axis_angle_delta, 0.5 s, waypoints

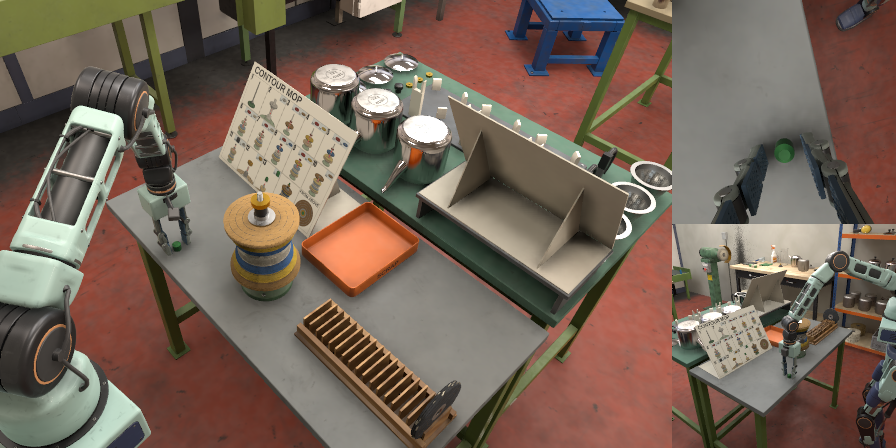R 482 331 27, 0 0 -100, -99 16 0, 41. Base. Camera -34 -514 1046, 57 40 -71, 61 -79 4

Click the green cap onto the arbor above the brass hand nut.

position: 0.0 0.0 0.0; gripper: 1.1
base: 0.0 0.0 0.0
